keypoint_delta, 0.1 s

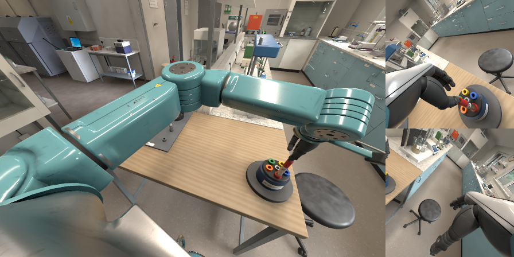R 550 200 -18, 0 100 0, 56 0 83, 96, tips 15 -12 123, 21 106 124, 4 106 125. L 308 321 249, 0 100 0, -58 0 -82, 25, tips 15 -27 125, 24 -67 126, 6 -67 125. Base. Head 34 42. Camera 516, 0 67 75, 100 0 0

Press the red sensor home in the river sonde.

R500500500 L498517499497499496502499504t500501500i500500500m500499500 E500500
